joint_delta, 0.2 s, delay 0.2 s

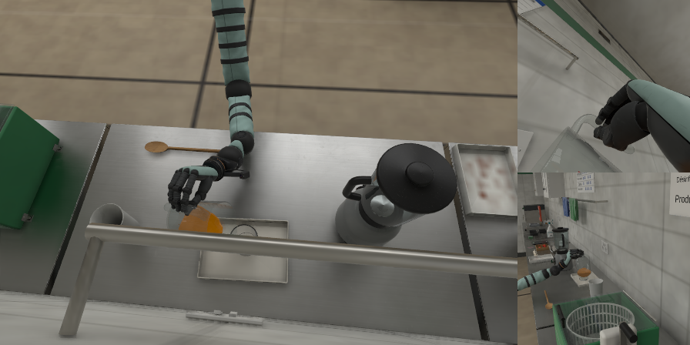R joints -10 30 80 31 20 13, 717 -12 253, 98 -20 4, -11 -33 94, 3, tips 16 37 124, 21 56 125, 5 55 125, -11 54 121, -29 51 109. Torso joints 224. Base. Camera 900 199 880, -41 -7 -91, -8 100 -4

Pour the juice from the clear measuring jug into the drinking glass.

R505498508460499453497t505533484i499484494m500491496r500498499l497499500 B500500500
